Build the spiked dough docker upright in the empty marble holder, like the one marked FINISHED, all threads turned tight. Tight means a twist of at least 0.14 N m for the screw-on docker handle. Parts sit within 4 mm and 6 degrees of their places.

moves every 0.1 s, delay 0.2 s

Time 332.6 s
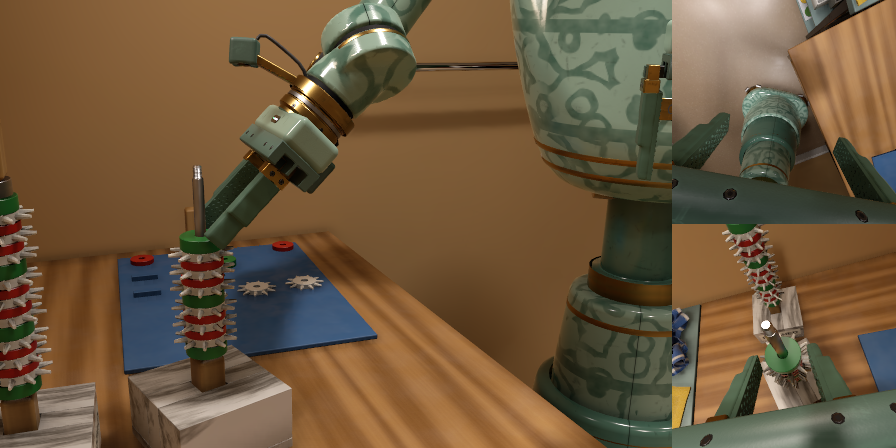C516 R472544399433570477467500594049e502517483 L582530389501600500405501530110e646453370

R496508542500509500500e497496531
R487513548500511500500e499494536
R483514550500512500500
R482515551501512500500
R482515551501512500500
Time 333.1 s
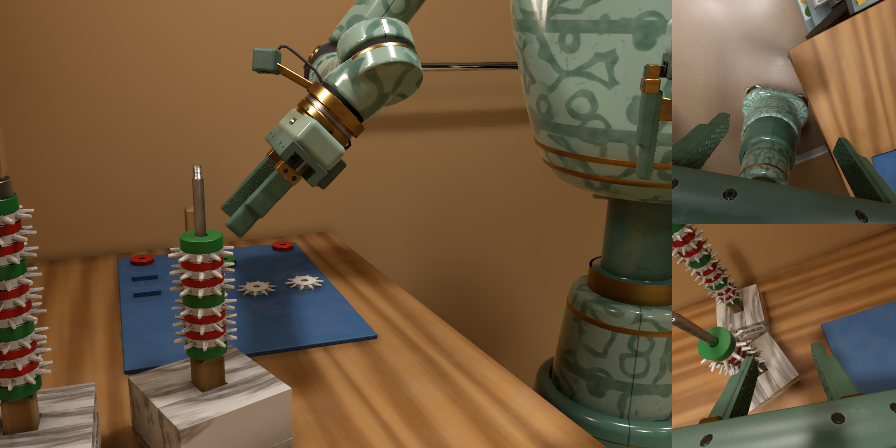C516 R470548422430571487483501599057e501515500 L582530389501600500405501530110e646453370

R482516552501512500500e506489535
R482516552500512500500e507489534
R482515552500512500500e510490531
R483515552501512501500e513491528
R484515552501512501500e515492525
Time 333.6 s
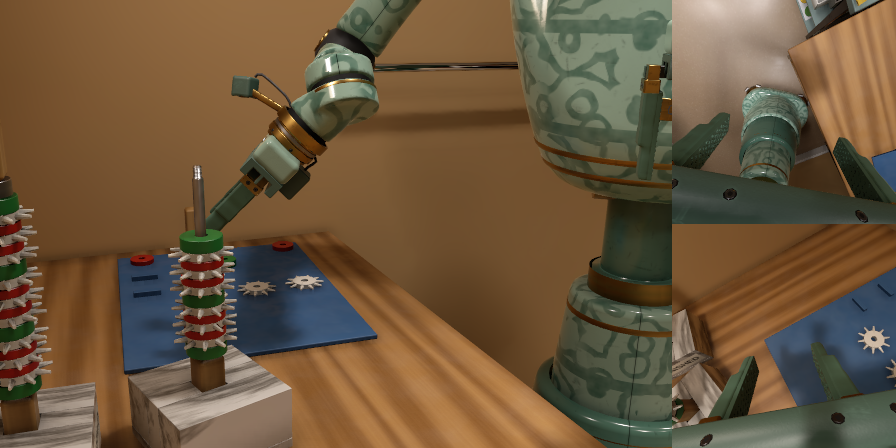C516 R460557449430571503505501600057e505509520 L582530389501600500405501530110e646453370

R484517551500513500500e515494522
R485522547500513500500e516498515
R487527541501511500500e516503507
R489533535501511500500e515509500
R492536530500510500500e512512494
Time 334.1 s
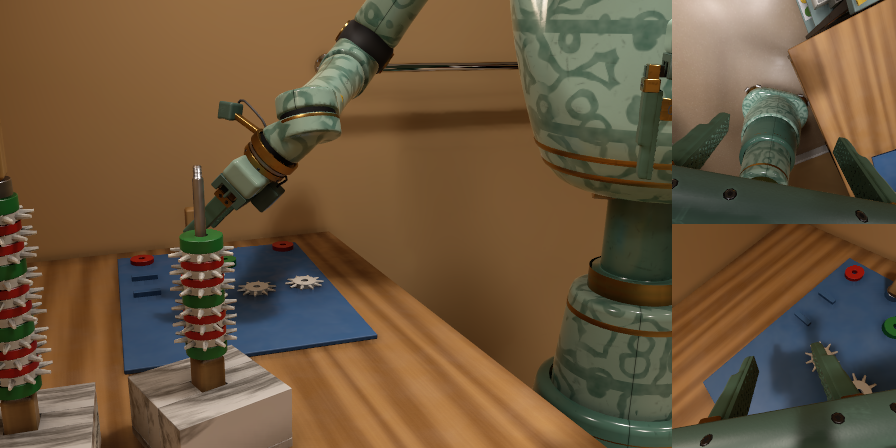C516 R452568476432571519527500596057e514507530 L582530389501600500405501530110e646453370

R495529521500508500500e509510493
R497519513500505500500e505507494
R499510506
R500502501500501500500
hold
